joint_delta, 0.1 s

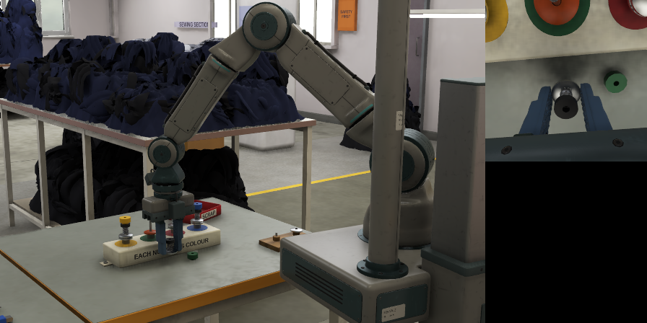R joints -41 42 7 104 -9 35 43, 412 364 862, 0 -1 -100, 18 -98 1, 30. Torso joints 545. Base. Camera -987 896 1373, 87 -45 -21, -46 -89 0

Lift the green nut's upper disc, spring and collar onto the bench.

R496525495499497475503470 B500500500
